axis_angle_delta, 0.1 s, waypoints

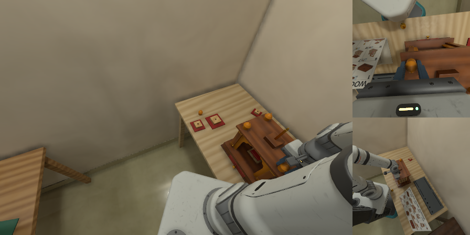R 257 -190 279, -1 0 -100, 79 62 0, 30. Base. Camera -5 169 819, 57 15 -81, 26 -97 0

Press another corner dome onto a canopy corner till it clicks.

position: 0.0 0.0 -0.8; rotation: -0.98 -0.18 0.05 0.1; gripper: 0.0
base: 0.1 0.0 0.0
